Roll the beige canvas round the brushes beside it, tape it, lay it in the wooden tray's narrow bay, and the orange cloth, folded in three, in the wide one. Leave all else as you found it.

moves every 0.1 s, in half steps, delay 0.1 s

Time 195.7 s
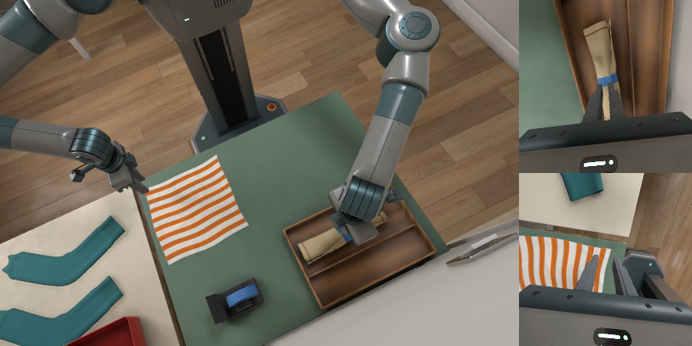C567 R384723336500600500458500591032e303634355 L530718297500600500541500409012e559634376

hold
L509516496
L517534491500498500500
L517550489
L513554493
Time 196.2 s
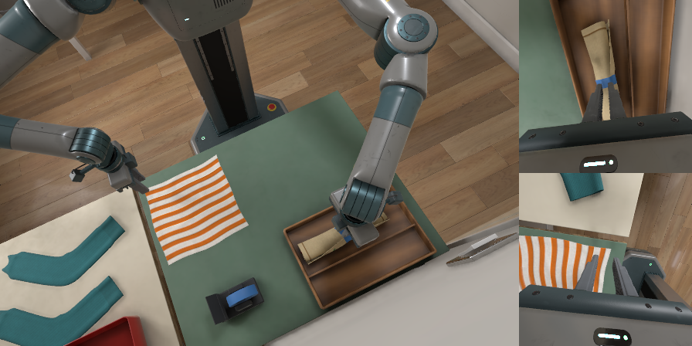C567 R383723336501600500458500591032e303634355 L531721296500600500541500409012e558635375

L506546497
L502534501
L498520512
L491508525
L486502533
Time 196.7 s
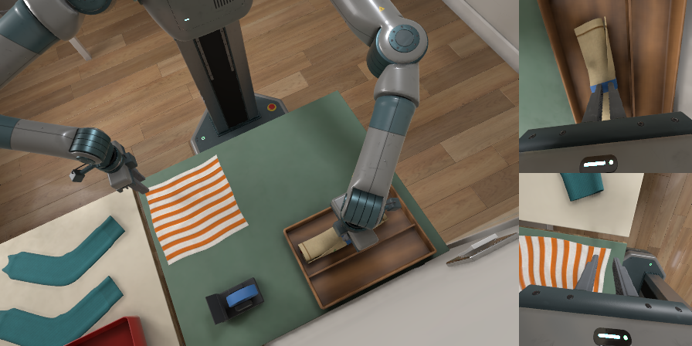C567 R383723336501600500458500591032e303634355 L532729296500600500542500409012e555640375

L485500540
L482500540
L484500541
L484500541
L485500540
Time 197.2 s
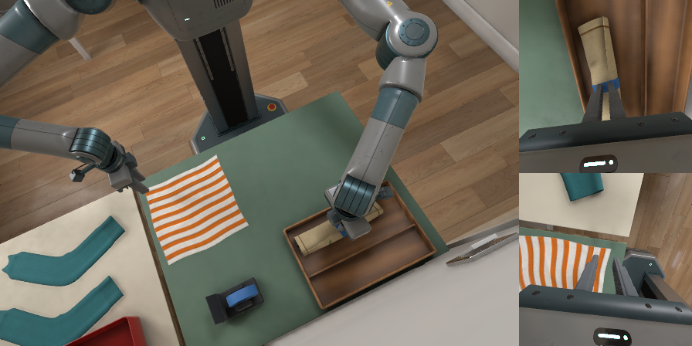C567 R384723336501600500458500591032e303634355 L529729302501600500542500409012e560640378

L488500530
L492496518
L497476510
L501454503501500503522
L506442494
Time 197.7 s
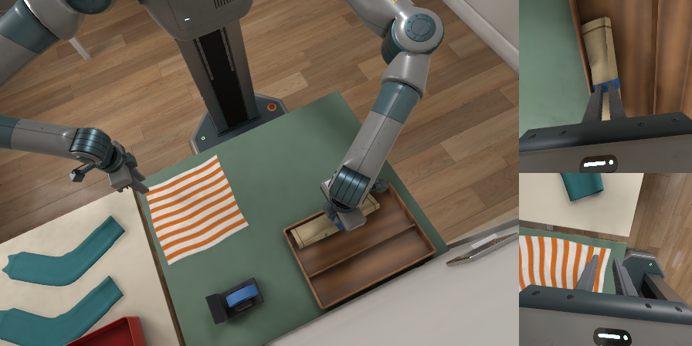C567 R384723336501600500458500591032e303634355 L527728306501600500542500409013e564639381

L509444484500500500537
L514458476500500500500
L516468468
L514480476
L508490486
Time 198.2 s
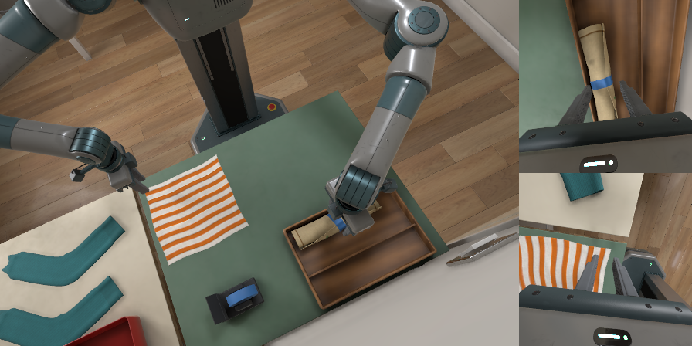C567 R383723336501600500458500591032e303634355 L529719302500600500542500409063e563635379

hold
hold
hold
L500508504500500500474
L499518506500500500460
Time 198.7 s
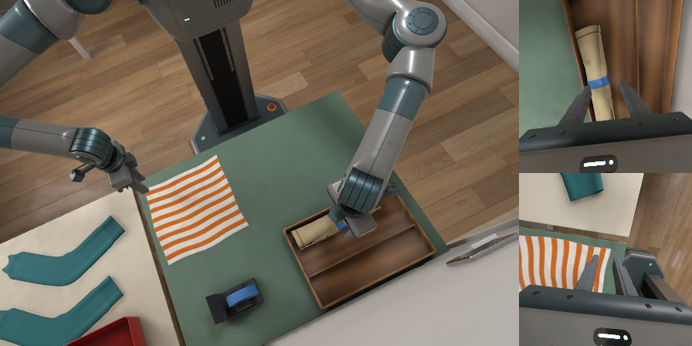C567 R384723336501600500458500591032e303634355 L530718301500600500542500409059e562634378

L497528510500500500469
L497532510
L498536508
L499540506
L500536504
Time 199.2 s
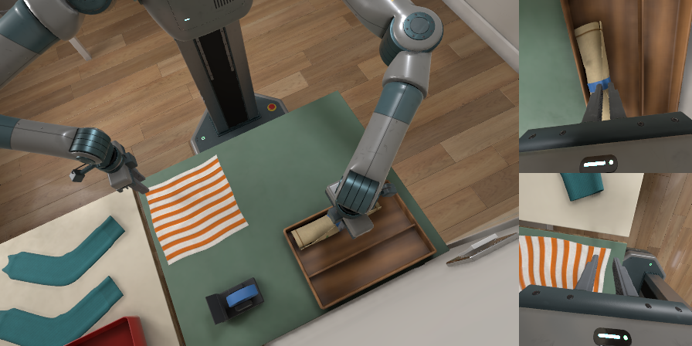C567 R384723336501600500458500591032e303634355 L529724302500600500542500409012e562637378

L500530504
L499518511
L496508516
L493502521
L491500525
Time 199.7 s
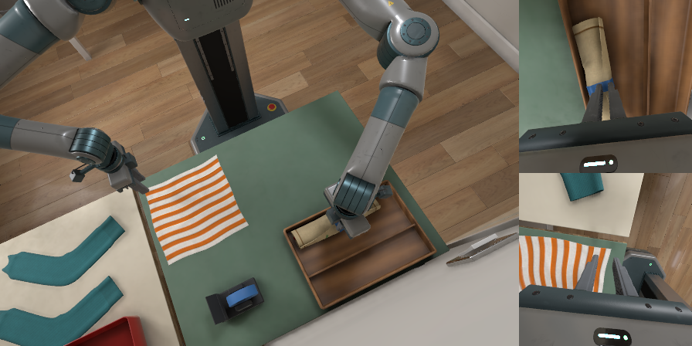C567 R383723336501600500458500591032e303634355 L529729303500600500542500409012e561640379

L490498526
L490498526
hold
hold
L503502499
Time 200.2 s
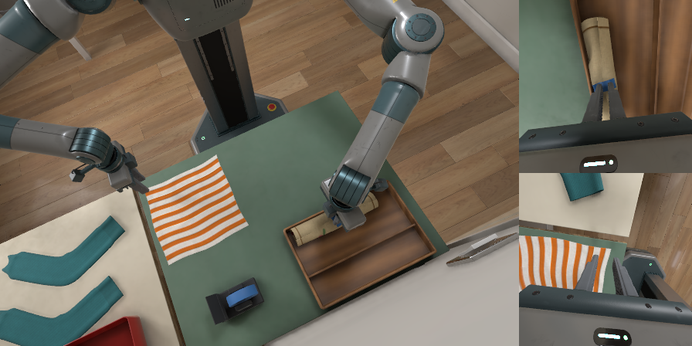C567 R383723336501600500458500591032e303634355 L527728307500600500542500409012e564640381

L507502488
L512500479
L515500474
L516498472
L513494473
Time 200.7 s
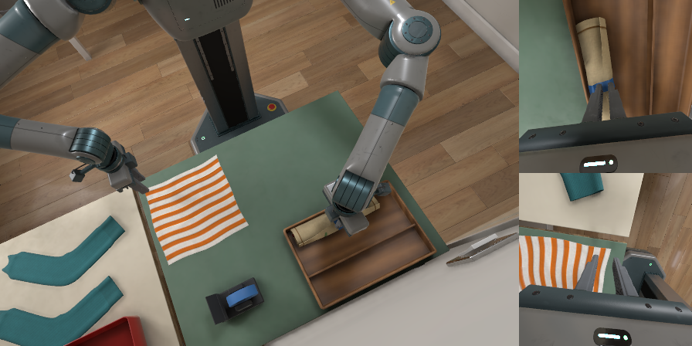C567 R383723336500600500458500591032e303634355 L529729304500600500542501409012e562640380

L511474481
L510452490498500499524
L519442499
L533446507500500500540
L545460514500500500529
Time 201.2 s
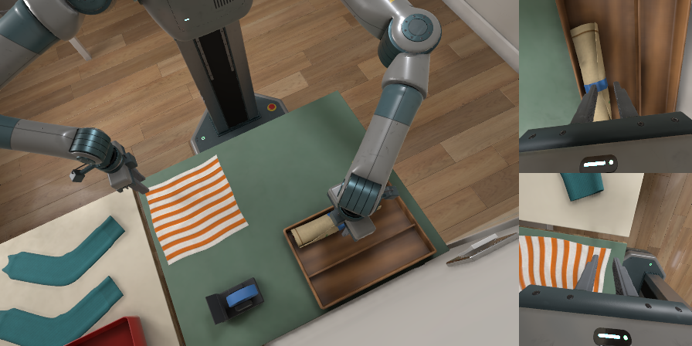C567 R384723336501600500458500591032e303634355 L531723300500600500542500409050e561637378

L551470515
L539480512
L525488509
hold
hold
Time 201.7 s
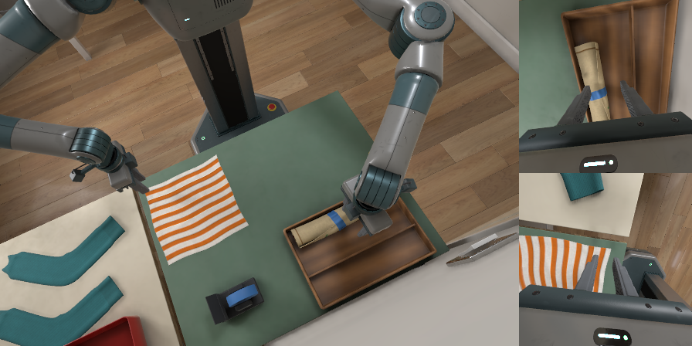C567 R384722336501600500458500591032e303634355 L538718302500600500542500409066e566634381

hold
hold
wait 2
L481508510500500500474
L458516518500500500460
L440524526500502500460e490510494
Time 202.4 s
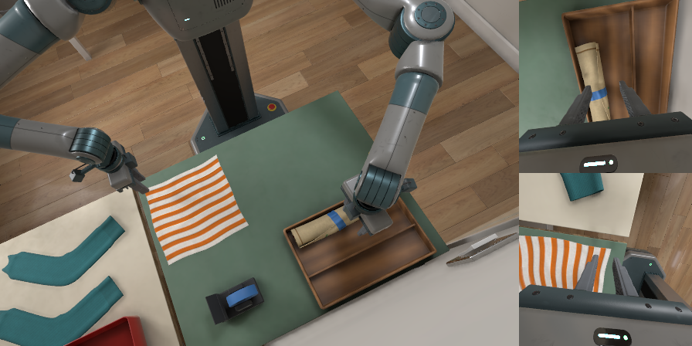C567 R384723336500600500458500591032e303634355 L537718303500600500542500409045e566634381

L436528529500502500483
L451534523
L468542517499500502500
L483542509
L494534503
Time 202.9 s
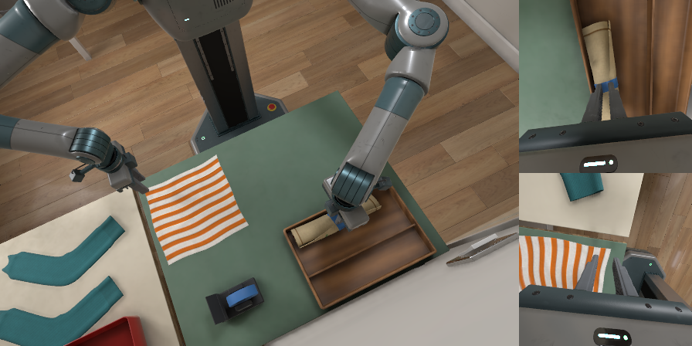C567 R383723336501600500458500591032e303634355 L528725306500600500541500409013e565636381

L504522493
L510510483
L514504476
L515500469
L516500468
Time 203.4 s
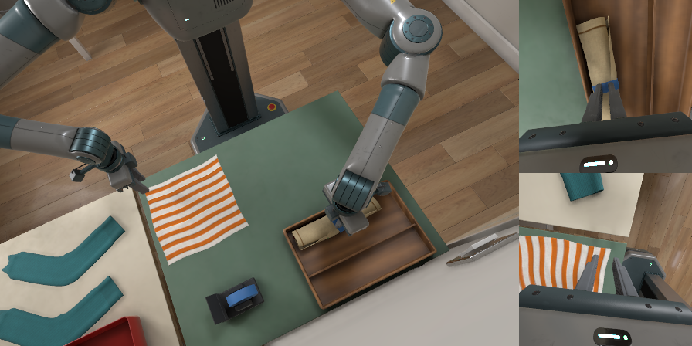C567 R383723336501600500458500591032e303634355 L529729304500600500542500409013e562639380

L516500468
L517500469
L517500470498500499497
L512500479498500499493
L509494489498500499505
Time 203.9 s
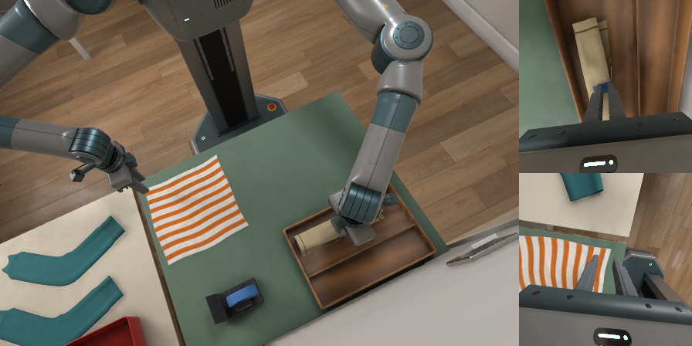C567 R383723336500600500458500591032e303634355 L531729297500600500541500409003e558640376

L505474496500500500510
L506452501500500500527
L515442510
L525446521498500499540
L537458532500500500530
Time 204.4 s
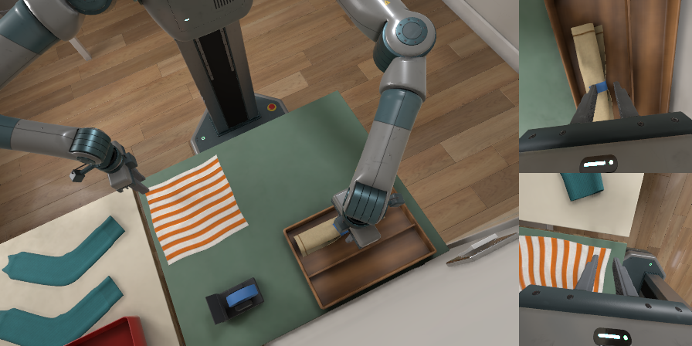C567 R384723335501600500458500591032e303634355 L533723297500600500541500409051e558637376

L542468535
L532480529
hold
hold
L503496504
